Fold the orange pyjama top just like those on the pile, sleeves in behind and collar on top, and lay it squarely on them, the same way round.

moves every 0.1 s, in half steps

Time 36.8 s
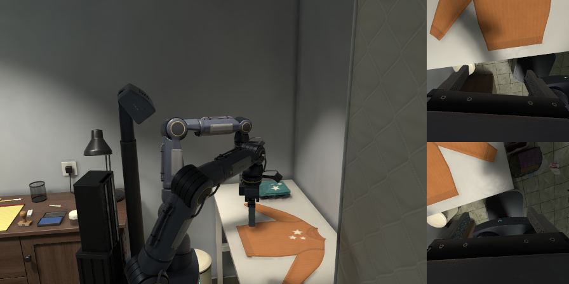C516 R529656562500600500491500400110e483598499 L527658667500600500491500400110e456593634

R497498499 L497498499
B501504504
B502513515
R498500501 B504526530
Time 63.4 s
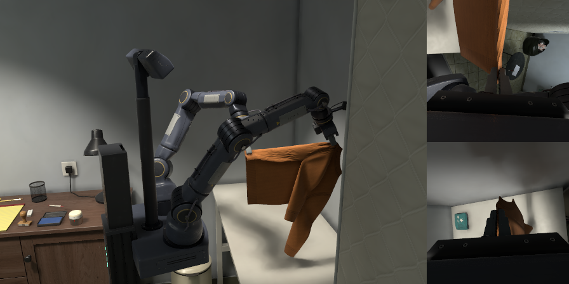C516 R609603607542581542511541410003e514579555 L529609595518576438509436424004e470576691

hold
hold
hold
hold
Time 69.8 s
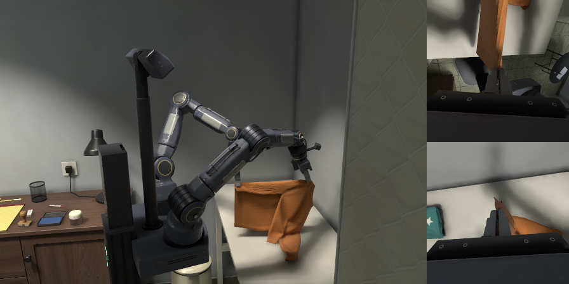C516 R602666666536592518512514402003e533594595 L522666655505593462511462408004e457582715

hold
hold
hold
hold
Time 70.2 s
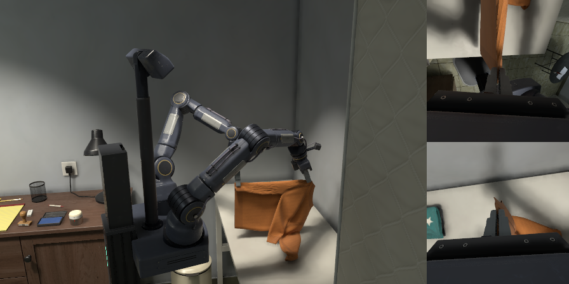C516 R602666666536592518512514402003e533594595 L522666655505593462511462408004e457582715

hold
hold
hold
hold
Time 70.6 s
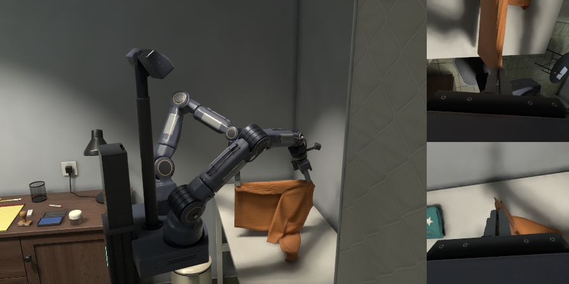C516 R602666666536592518512514402003e533594595 L522666655505593462511462408004e457582715

hold
hold
hold
hold
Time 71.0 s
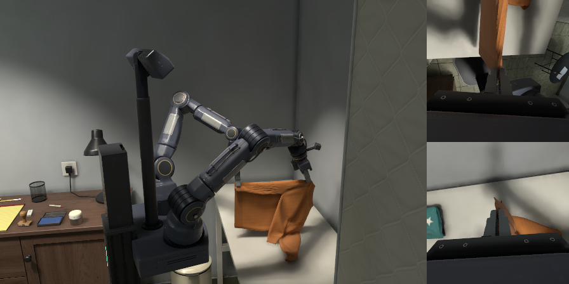C516 R602666666536592518512514402003e533594595 L522666655505593462511462408004e457582715

R497498493 L496498495 B501501501
R496498486 L495498489 B503502502
R495498480500502500500 L492498484500502500500 B505503504
R495500474 L493500479 B507505505
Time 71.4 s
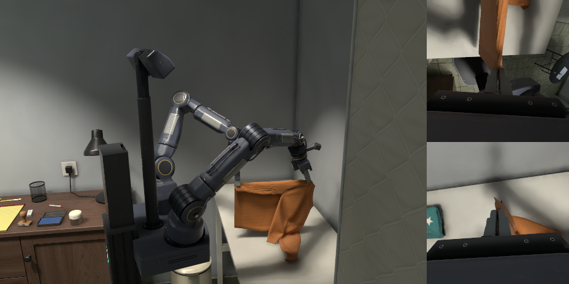C516 R602666666536592518513514402003e533593595 L521666654505593462512462408004e458581716

R491498467500502500500e498490472 L490500474500504500500 B509506507
R489498461499504498500 L488500470 B510507508
R489498457 L487498466500504500500 B511508509
R487498453500504500500 L485498463500504500500 B512509509
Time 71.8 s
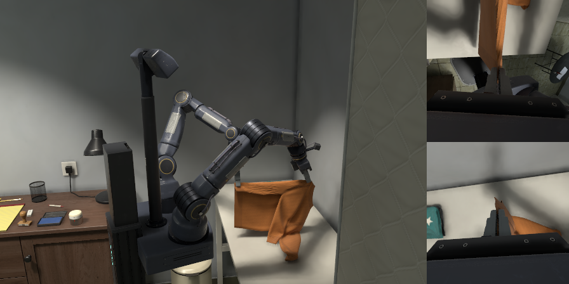C516 R601666666536591518513514402003e535590595 L521666654505593463511462408004e460581719

R489498452500504500500 L485498463500504500500 B513509509
R488500450500504500500 L485498463500504500500 B513508509
R488498450500504500500 L485498463500504500500 B514508510
R487498453498504501500 L486500465500504500500 B513508510
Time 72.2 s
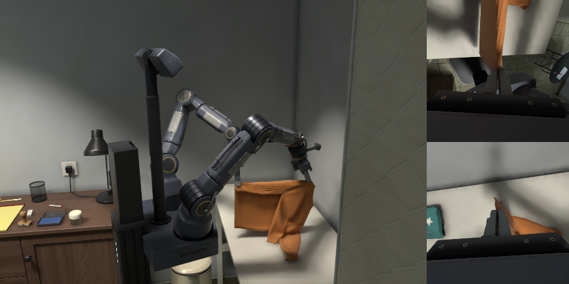C516 R602666665536592518513514402003e536585596 L522666654505593463511462408004e463580722

R489498457498504501500 L486500465500504500500 B512509509
R490498463 L488498470 B510508507
R490498465500502500500 L487498473500502500500 B509506507
R493498470500502500500 L490498478 B507505506
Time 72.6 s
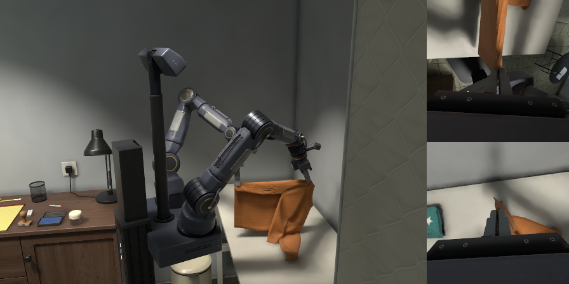C516 R602666666536592518513514402003e537582597 L521666655505593462512462408004e466580725

R494498478 L494500483500502500500 B506504504
R497498488 L496498491 B504502502
R497498495
L498498496
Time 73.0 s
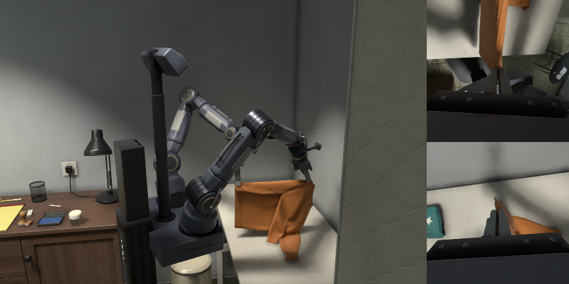C516 R602666666535592518513514402003e537582598 L522666655505592462512462408004e467580726

hold
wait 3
R497498499
hold
hold
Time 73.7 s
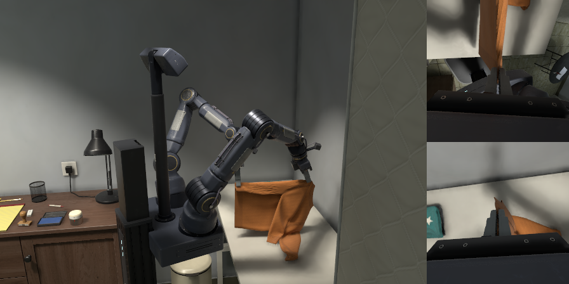C516 R602666666535592518513514402003e537581598 L522666655505592462512462408004e467580726

hold
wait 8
R497508517 L495508518
R494518536497500499500 L492520535
R492524545 L490526546
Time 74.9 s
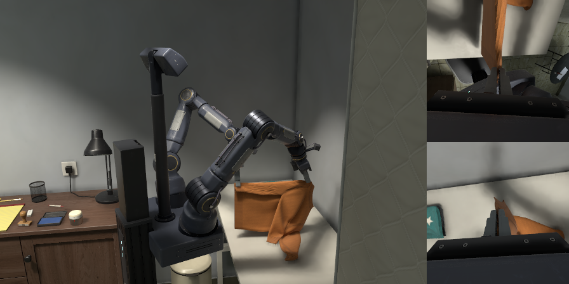C516 R601668669535592517513513402003e538583601 L521668658505592462512462408004e466580728

R492524545497502497500 L490526546
R493526543497502497500 L491528544
R493528543496500500500 L491530542503500501500
R492530541 L491532542
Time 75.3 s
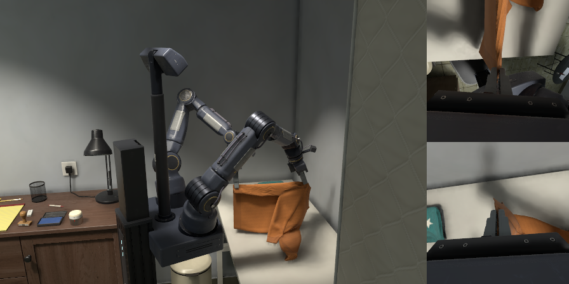C516 R600674679536592514512510401003e541586610 L520674668505593462512462408004e463582732

R494532540497500499500 L491532542
R494534540497500497500 L491536542
R492534541497500497500 L492536541
R492536539497500499500 L492538541
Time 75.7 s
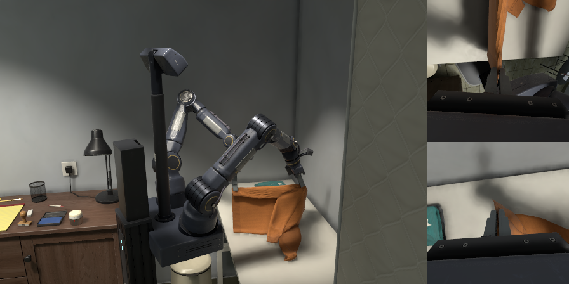C516 R599681687536592512512508401003e543591620 L519681676505593463512462408004e462584736

R493540538497500499500 L492540539
R495540537497500499500 L492538539
R492540541496500500500 L492540541
R492538541 L492540541e503528530
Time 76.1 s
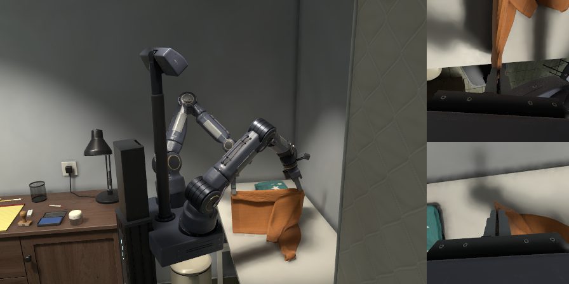C516 R598689696536593510512506401003e544598629 L518690685505593463512462408004e462588740

R492540541497500497500 L492542541e503530530
R493542538497500497500 L492542541
R492544539 L492542541
R494544540497500499500 L492544541
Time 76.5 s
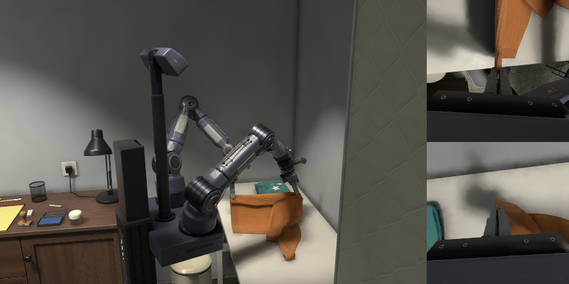C516 R597699705537593508512503401003e544606639 L516699694505593463512462408004e462594746

R494544540496500500500 L494544540
R493542538 L493544538
R492542535497500499500 L493542536
R494542534497500497500 L492542535
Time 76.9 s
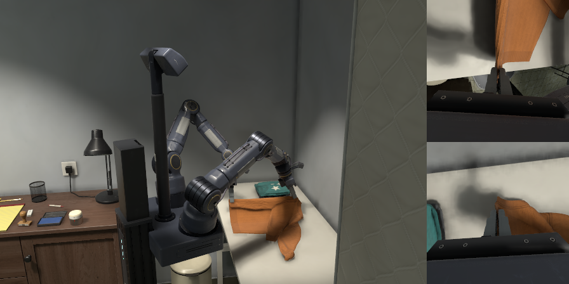C516 R596708713537593505512501401003e543616648 L515709703505593463512462408004e463600750

R495540533 L493540532
R496538528497498499500 L494538529
R495538527497500499500 L496538528
R495538527496500500500 L496538528
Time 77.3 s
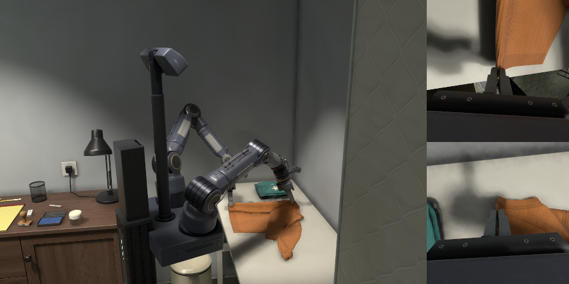C516 R595717720537593503512498401003e541628655 L515717710505593463512462408004e463606754

R495538527 L495538527
R497536526497500497500 L494538525
R497532521497500497500 L497534521
R497522512 L498520514
